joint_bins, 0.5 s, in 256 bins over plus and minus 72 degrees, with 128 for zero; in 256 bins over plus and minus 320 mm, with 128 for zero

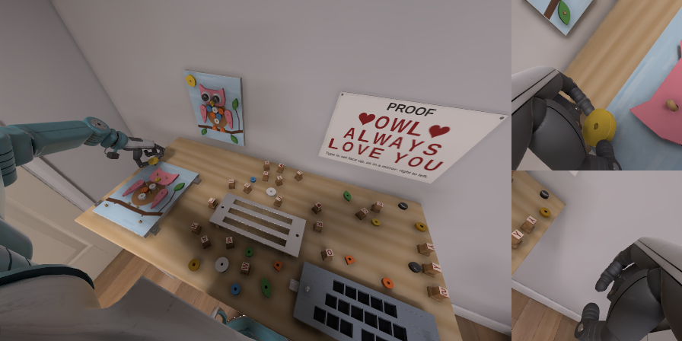R joints 82 122 -80 136 73 -47 34, 330 -473 166, 0 0 -100, 99 -17 0, 9, tips 18 29 106, 18 64 108, 7 43 74. L joints 93 78 -115 55 145 -42 -66, 475 627 32, 0 1 -100, -96 27 1, 21, tips 16 -22 106, 17 -71 107, 6 -44 63. Torso joints 264. Base. Head 23 46. Camera 160 31 520, 64 27 -72, 39 -92 0

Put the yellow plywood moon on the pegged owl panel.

128 128 128 128 128 128 128 25 128 128 128 128 128 128 128 128 128 123 126 129 126 133 129 124 17 128 128 128 128 128 128 128 128 128 128 128 128 128 128 128
